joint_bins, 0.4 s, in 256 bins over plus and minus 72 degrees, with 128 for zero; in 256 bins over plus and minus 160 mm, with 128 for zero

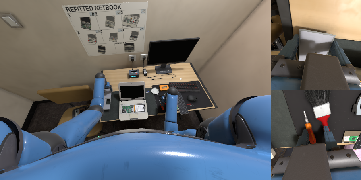R joints 16 -4 103 0 -99 -24, 396 -302 793, -1 0 -100, 15 -99 -1, 41. L joints 3 26 63 0 -89 -5, 583 248 788, -2 0 -100, -2 -100 0, 86. Torso joints 705. Base. Head -5 60. Camera 97 -4 1614, 49 -4 -87, -8 -100 0

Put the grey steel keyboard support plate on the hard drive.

152 140 118 128 126 112 243 119 107 170 126 102 108 215 128 128 128 128 128 128
